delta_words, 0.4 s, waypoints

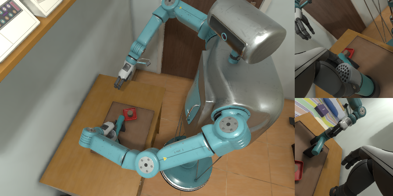R -148 851 691, -31 95 -3, -48 -18 -86, 63, tips 15 8 125, 21 86 126, 4 85 126. L -195 934 405, 0 100 0, -35 0 -94, 48, tips 23 -14 124, 20 -78 125, 2 -76 126. Base. Camera 1107, 0 82 57, 100 0 0

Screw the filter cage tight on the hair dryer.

R right 0 open 1t500500500i500500500m500500500 L right 1 up 1 near 1 ccw 3 open 3t500502500i500498500m499498500 B500500500
